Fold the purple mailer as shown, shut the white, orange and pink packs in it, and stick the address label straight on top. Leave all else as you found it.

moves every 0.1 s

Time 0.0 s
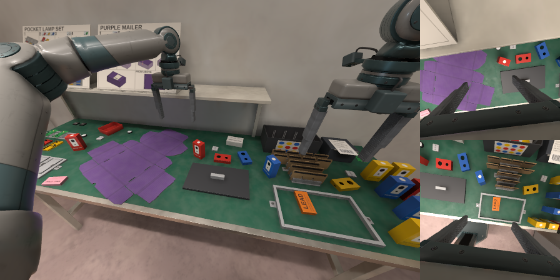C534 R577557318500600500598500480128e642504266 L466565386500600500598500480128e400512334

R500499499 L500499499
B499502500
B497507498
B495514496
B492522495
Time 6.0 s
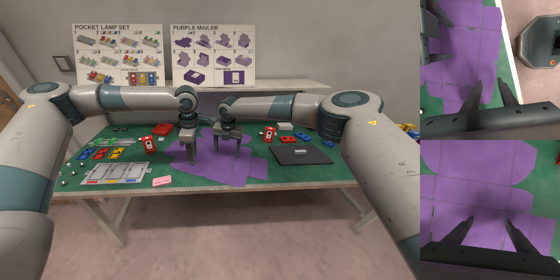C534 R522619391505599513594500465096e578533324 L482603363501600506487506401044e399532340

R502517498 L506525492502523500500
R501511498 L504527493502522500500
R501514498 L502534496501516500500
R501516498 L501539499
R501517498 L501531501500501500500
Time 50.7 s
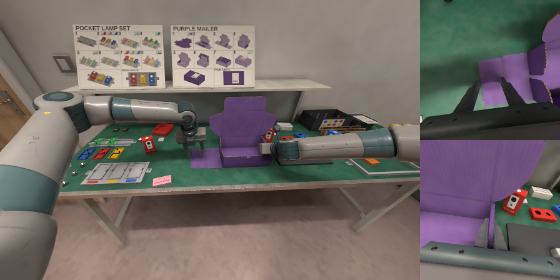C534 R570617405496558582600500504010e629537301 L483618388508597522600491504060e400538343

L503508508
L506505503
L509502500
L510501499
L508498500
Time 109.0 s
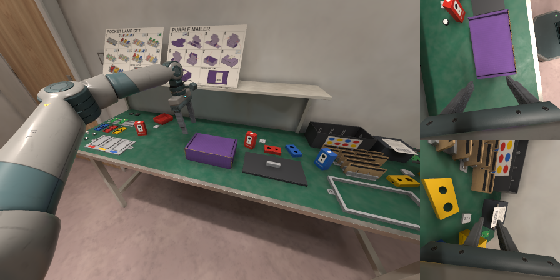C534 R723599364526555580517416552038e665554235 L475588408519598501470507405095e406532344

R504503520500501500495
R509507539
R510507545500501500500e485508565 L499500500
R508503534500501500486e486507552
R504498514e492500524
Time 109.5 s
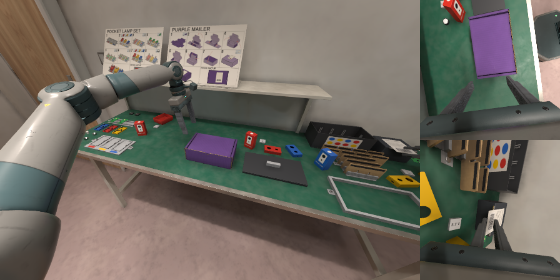C534 R727602376526555579517417552019e661556251 L475588408519598501470506405095e406532343

R500495500e497501507
R499496494e500499498
hold
hold
R498499500500500500481
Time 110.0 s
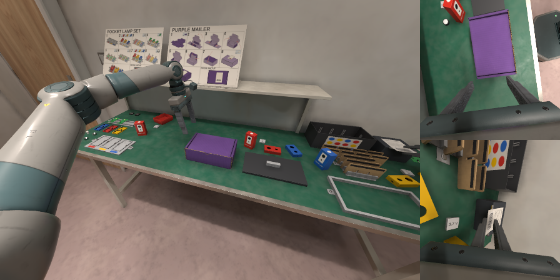C534 R727601376527555579517416552019e661556252 L475588408519598501470507405095e406532344

hold
hold
hold
R497504499
R497495497
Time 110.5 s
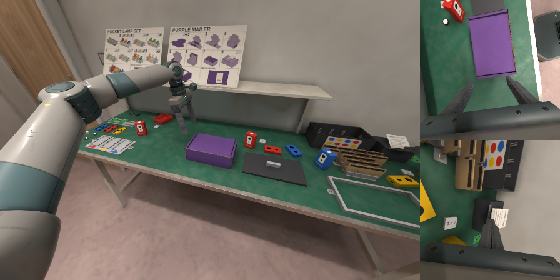C534 R728599377527553580517415550000e661556252 L475588408519598501470507405095e406532344

R497483495
R496470492
R495457490
R493451485
R489449482
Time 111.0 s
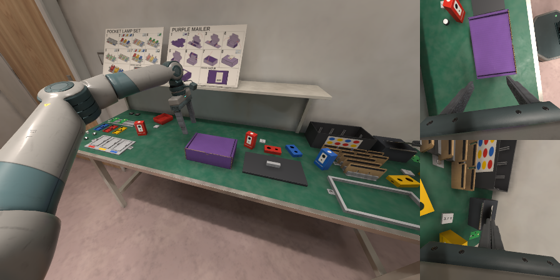C534 R726588373527555579517416552000e662550247 L475588408519598501470507405095e406532343

R470459485496497502500e503480481
R451472491492495504500e501481487
R439481496490493505500e499483492
R438484497490494504500e499486496
R440485496490494504500e498487499
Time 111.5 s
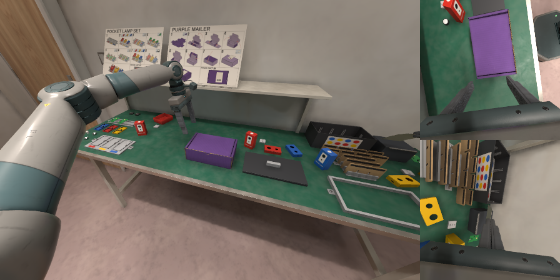C534 R708575370520563575518422560000e663543240 L475588408519598501470507405095e406532344

R441486496490495503500
R441488497490495503500
R440490498490496502500
R440492498490496501500
R441493498491496500500e495485513
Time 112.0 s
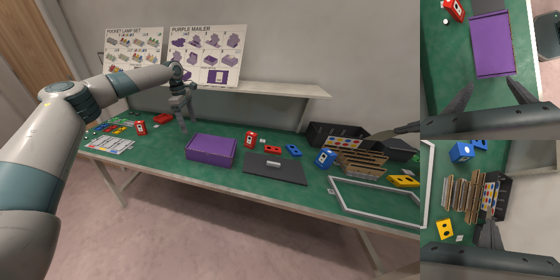C534 R684570369513573567516432572000e662538241 L475588408519598501470507405095e406532344

R441495498491497500500
R442495498491497499500
R442497497491498498500
R442497498491498497500
R442498498492499496500e489481524
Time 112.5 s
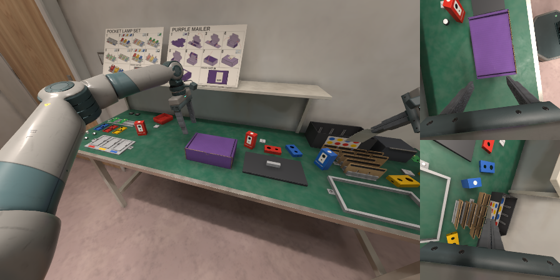C534 R659569368513581557512442580000e660532247 L475588408519598501470507405095e406532344

R442498499493499496500
R443498499493499495500
R443499499494499495500
R443499499495500494500
R444500499496501493500e481480531
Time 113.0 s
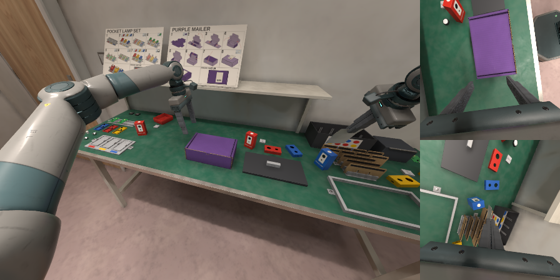C534 R635569369518585549507449586000e655525257 L475588408519598501470507405095e406532343

R444500500497501493500e478478533
R444499500498501492500
R444499500499501492500
R444500500500501492500
R445500501502501492500
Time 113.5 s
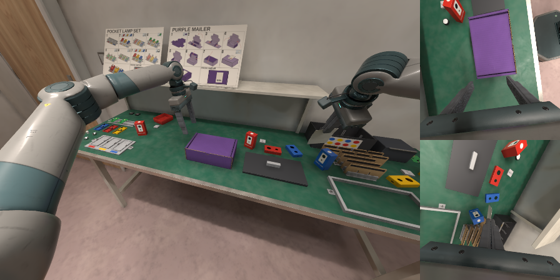C534 R612569369529583547503450587000e645516271 L475588408519598501470507405095e406532343

R445500502503501493500e466482537
R445500502504501493500e463482537
R444500503505501493500e461483537
R444501503507501494500e459487537
R444501504509501495500
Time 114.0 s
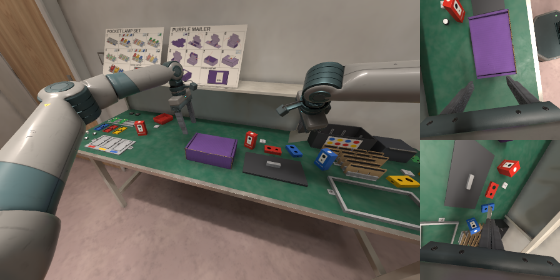C534 R588570371539577551499445583000e630508286 L475588408519598501470507405095e406532343

R444502504510501496500
R444502505510500497500
R444503505511500498500
R444503507512500499500e452498532
R444505507513500500500
